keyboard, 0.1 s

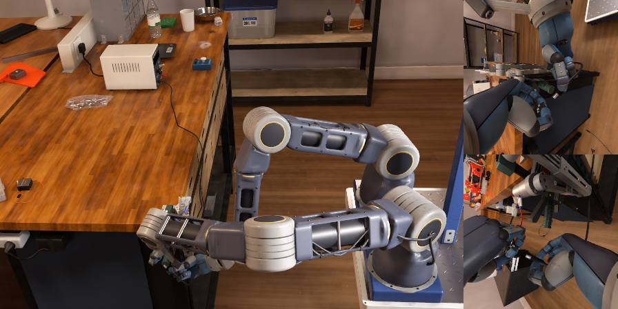R -233 1038 990, -87 -7 -49, -37 76 54, 2, tips 16 26 90, 16 44 92, 5 38 53, -8 36 47. L -264 1015 1019, -48 88 0, -39 -21 -90, 0, tips 15 -26 90, 16 -42 91, 5 -37 56, -9 -34 51. Camera 2003, -3 56 83, 100 6 0

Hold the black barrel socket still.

R> a3 r1 w1 k2 e2 x2 L> x1 thumb -1 -1 -1
